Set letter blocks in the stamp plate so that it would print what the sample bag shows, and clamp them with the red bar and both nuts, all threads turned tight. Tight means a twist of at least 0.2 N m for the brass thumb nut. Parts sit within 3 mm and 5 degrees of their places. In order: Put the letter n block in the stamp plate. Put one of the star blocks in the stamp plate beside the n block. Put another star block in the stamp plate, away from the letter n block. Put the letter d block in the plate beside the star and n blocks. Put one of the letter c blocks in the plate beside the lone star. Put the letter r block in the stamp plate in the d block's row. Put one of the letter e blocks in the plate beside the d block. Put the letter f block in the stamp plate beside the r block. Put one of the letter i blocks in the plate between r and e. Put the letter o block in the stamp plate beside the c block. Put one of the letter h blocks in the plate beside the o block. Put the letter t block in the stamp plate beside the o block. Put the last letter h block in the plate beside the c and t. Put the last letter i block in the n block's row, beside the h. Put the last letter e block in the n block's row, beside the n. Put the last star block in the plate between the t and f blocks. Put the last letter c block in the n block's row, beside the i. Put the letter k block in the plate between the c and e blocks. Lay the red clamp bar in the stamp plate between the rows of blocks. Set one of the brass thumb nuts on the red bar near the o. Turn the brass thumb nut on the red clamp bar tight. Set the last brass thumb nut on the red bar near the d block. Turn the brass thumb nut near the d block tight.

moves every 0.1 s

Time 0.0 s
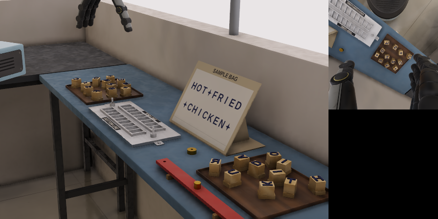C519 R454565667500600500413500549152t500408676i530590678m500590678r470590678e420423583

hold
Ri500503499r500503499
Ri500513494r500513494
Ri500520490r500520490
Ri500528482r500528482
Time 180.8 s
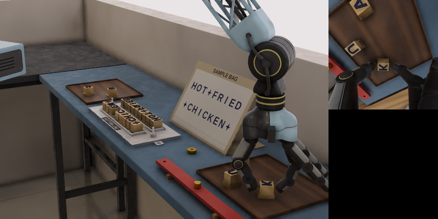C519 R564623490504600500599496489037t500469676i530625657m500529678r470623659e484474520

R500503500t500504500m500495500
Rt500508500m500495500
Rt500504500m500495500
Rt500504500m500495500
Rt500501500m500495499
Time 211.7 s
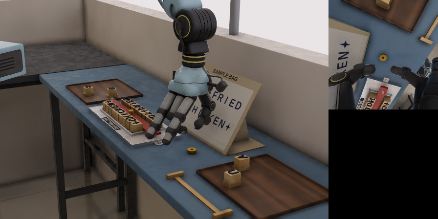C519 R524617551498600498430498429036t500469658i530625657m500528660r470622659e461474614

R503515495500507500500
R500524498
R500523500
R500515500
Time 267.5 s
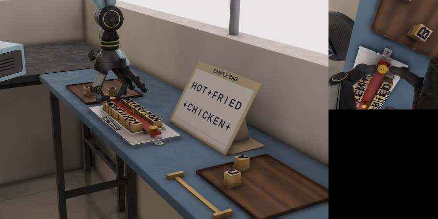C519 R461625641501600501565498576028t500473658i530623659m500525660r470625657e425447620

Rt500503500i500502498m500498500
Rt500505500m500495500
Rt500505500m500491500
Rt500504500m500496500
Rt500498500m500499500
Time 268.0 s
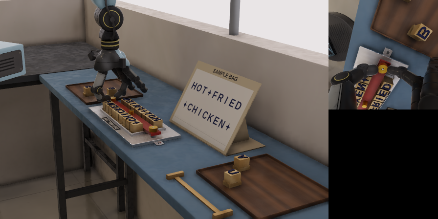C519 R461625641501600501565498576021t500476658i530622660m500520660r470625657e425447620

Rt500503498i500502498m500494497r500498501
Rt500509494i500498501m500484491r500495504
Rt500516491i500495504m500476485r500493506
R500500500500502500500i500493506r500492506
R500500500500508500500t500516492i500494504m500476486r500492506
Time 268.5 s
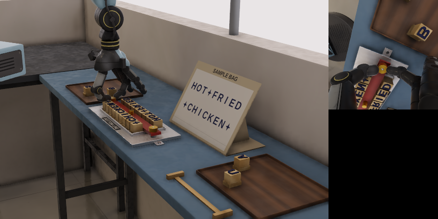C519 R461625641501600501566498575017t500477657i530614666m500518659r470618662e425448621

R500500500500514500500i500495503r500492506
R500500500500517500500i500496503r500492505
R500501500500517500500i500493504r500492505
R500501500500516500500i500493504r500492505
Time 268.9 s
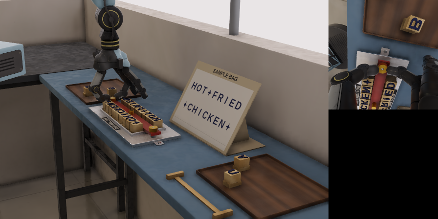C519 R461625641501600501580498561017t500478657i530610669m500518659r470609668e422448623

R500501500500516500500i500497502r500492505
R500501500500517500500i500496502r500492505
R500501500500517500500i500496502r500493504
R500501500500516500500i500498501
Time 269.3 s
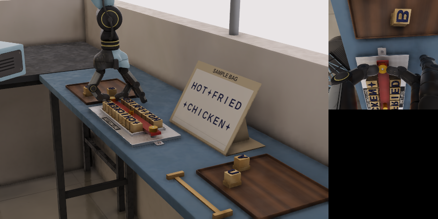C519 R461625641501600501593499536017t500478657i530602673m500518659r470599675e420449625

R500501500500516500500i500497501
R500501500500517500500
R500501500500515499500t500510495i500498501m500483491
R500501500500508499500t500502499i500501500m500496498
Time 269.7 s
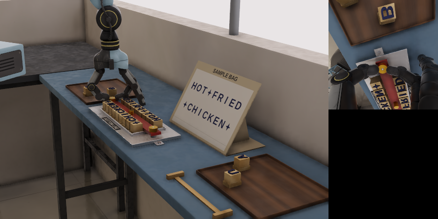C519 R461625641502600501599498513017t500478657i530599675m500518659r470597676e417449627

Rt500499500i500502499m500500501r500501500
Rm500501500
Rt500499500
Rt500499500m500501500r500499500
Rt500496500m500503500
R500500500t500495500m500504500
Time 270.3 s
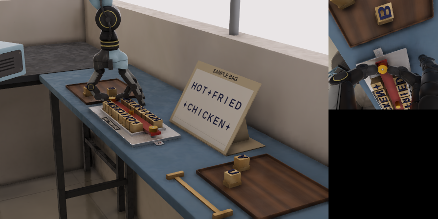C519 R461625641502600501599498512022t500475657i530601674m500520660r470597676e417450627

Rt500495500m500504499
Rt500498500i500508495m500503500r500509495
R500500500500495500500t500501500i500515490r500517490
R500499500500478500500t500502501i500516489m500501501r500516490
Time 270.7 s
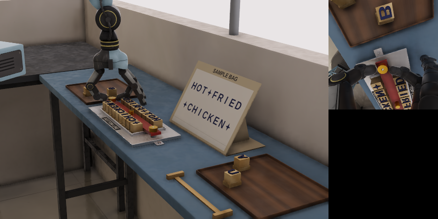C519 R461625641502600501599498514030t500471657i530607670m500524659r470605672e417449627

R500498500500462501500i500514490r500515489e513496488
R500499500500455501500i500510493r500513490
R500500501500458500500i500507495r500510492
R500500500500472500500i500504497r500506495
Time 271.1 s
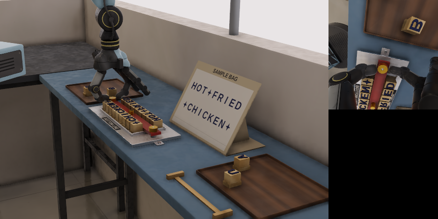C519 R461625641501600501578498563028t500473658i530622660m500525660r470621660e423448622

R500500500500487500500t500502500i500502498m500498500r500502498
R500500500t500506500m500494500
Rt500509500m500491500
Rt500504500m500495500
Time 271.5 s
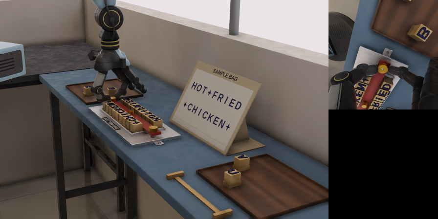C519 R461625641501600501565498576021t500476658i530622659m500520660r470622660e425448620

Rt500499499m500499499
Rt500505496i500500499m500489494r500500499
Rt500511493i500497503m500480488r500497503
Rt500516491i500494505m500476485r500493505
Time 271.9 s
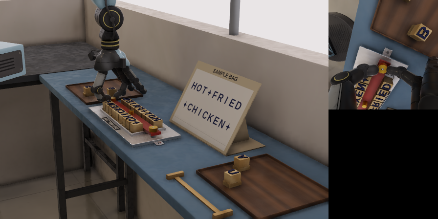C519 R461625641501600501565498576018t500477657i530619662m500518659r470619662e425448620

R500500500500502500500t500515492i500493505m500477487r500493505
R500500500500508500500t500516492i500492506m500476486r500492506
R500501500500514500500i500493505r500492505
R500501500500517500500i500492505r500492505
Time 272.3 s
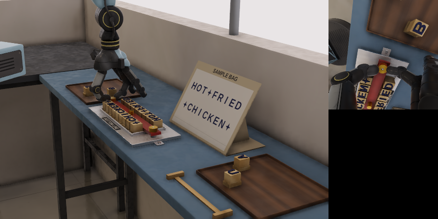C519 R461625641501600501573498568017t500477657i530611668m500518659r470611668e424448621

R500501500500517500500i500495503r500493504
R500501500500517500500i500495503r500492504
R500501500500517500500i500495503r500493504
R500501500500517500500r500493503
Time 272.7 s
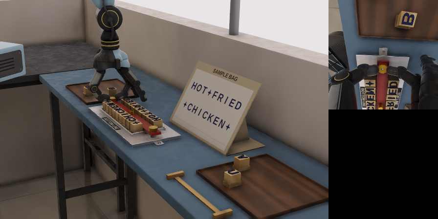C519 R461625641501600501589498546017t500477657i530604673m500518659r470600674e421448624

R500501500500517500500r500494503
R500501500500517500500
R500501500500517500500
R500501500500518500500
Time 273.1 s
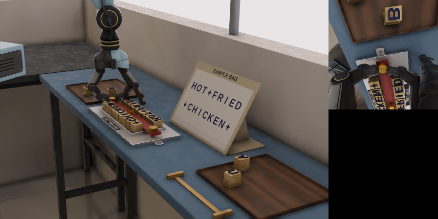C519 R461625641501600501597499523017t500477658i530602674m500518659r470595676e418449626

R500501500500516499500
R500501500500509499500
R500501500499504500500
hold
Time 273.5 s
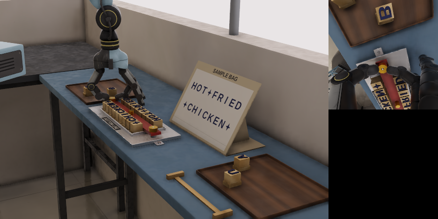C519 R461625641502600500599498512017t500477658i530602674m500518659r470595676e416450627

R500500500501499500500
hold
R500500500500501500500
hold
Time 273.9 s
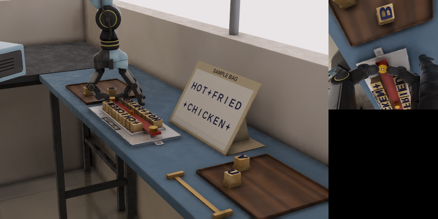C519 R461625641502600501599498513017t500478658i530602674m500518660r470595676e417449627

hold
Rt500508496m500486494
Rt500500499m500499500
Rt500499500m500501500
Rt500499500
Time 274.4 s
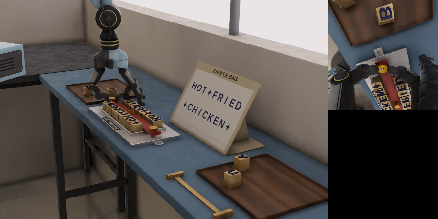C519 R461624641502600501599498513020t500476658i530602674m500520660r470595676e416449627

Rt500499500
Rt500498500m500501500
Rt500495500i500501499m500505500r500502499
Rt500494500i500512492m500506499r500515492
Rt500496501i500514491m500505500r500519489
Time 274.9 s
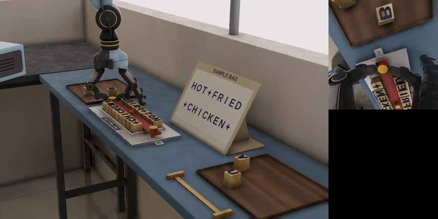C519 R461625641502600501599498512029t500472657i530607670m500524660r470603673e416449627

Rt500499500i500515489m500502500r500519489
R500498500t500499500i500513490m500502500r500515489
R500495500t500498500i500510492m500503500r500511491
R500488500r500508493
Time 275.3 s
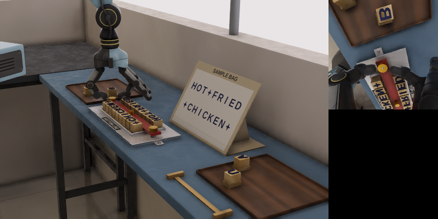C519 R461623641502600501599498512033t500470657i530623658m500527660r470621660e416449627

R500480500
R497471496t500498500i500501499m500502500
R491463490t500495500m500505500
R488458486t500492504m500509504
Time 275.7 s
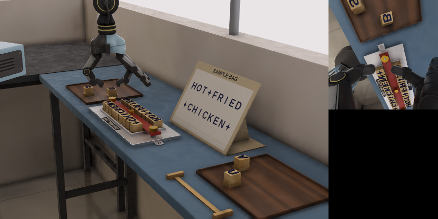C519 R460612639502600501599498512038t500468657i530624658m500530660r470624657e408440621

R487456485t500489509m500511509
R488460486t500489513i500502498m500512514
R489466488t500487515m500510514
R492476491t500488511m500511510
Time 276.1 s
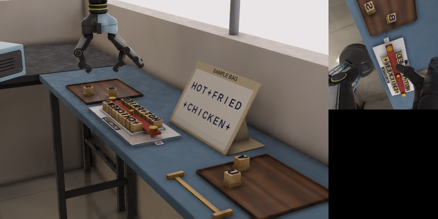C519 R454593632502600502599498512069t500453672i530623659m500546676r470624657e396428608

R496485495t500488506m500510504
R498493498t500489502m500511501
R499497499t500489500m500511500
Rt500489499m500512500
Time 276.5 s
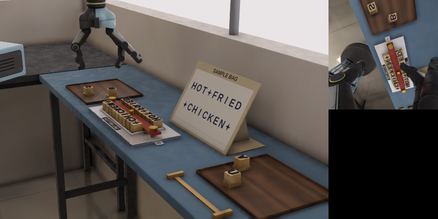C519 R453590631502600501599498512096t500439677i530623659m500558678r470624657e392426604

Rt500489499m500512500
R500500500t500488499m500512500
Rt500487500m500512500
Rt500488500m500512500
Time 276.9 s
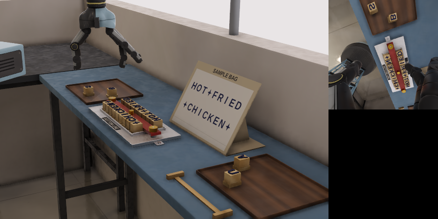C519 R453590631502600501599498512124t500426676i530623659m500573678r470624657e392426604

Rt500487500m500511500
Rt500489500m500511500
Rt500490501m500511500
Rt500491500m500508500
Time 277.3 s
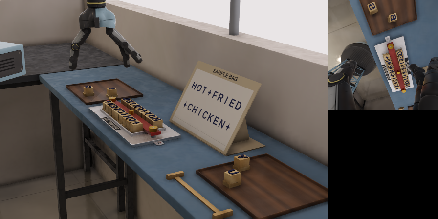C519 R453590631502600501599498512152t500412676i530623659m500588678r470624657e392426604

hold
Rt500496499
hold
Rt500499500
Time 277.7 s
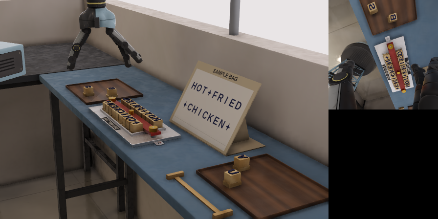C519 R453590631502600501599498512152t500407676i530623659m500590678r470624657e392426605

hold
hold
hold
hold
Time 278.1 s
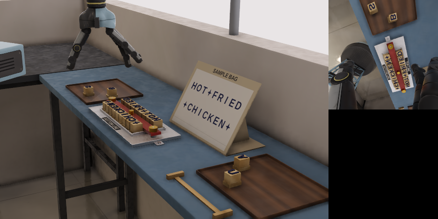C519 R453590631502600501599498512152t500407676i530623659m500590678r470624657e392426605

hold
hold
hold
hold
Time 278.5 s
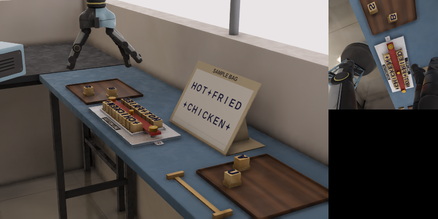C519 R453590631502600501599498512152t500407676i530623659m500590678r470624657e392426605

done
